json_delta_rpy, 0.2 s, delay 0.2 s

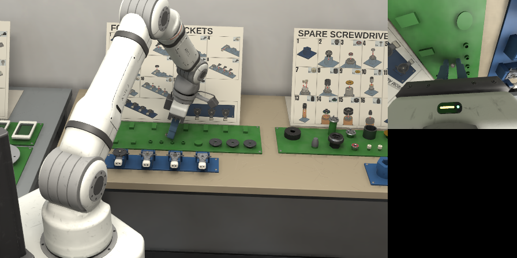R 587 255 17, -14 21 -97, -82 -58 0, 18. Base. Camera -545 -913 1024, 62 59 -52, 70 -71 2

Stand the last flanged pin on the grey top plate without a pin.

{"arm": {"grip": 0.00}}
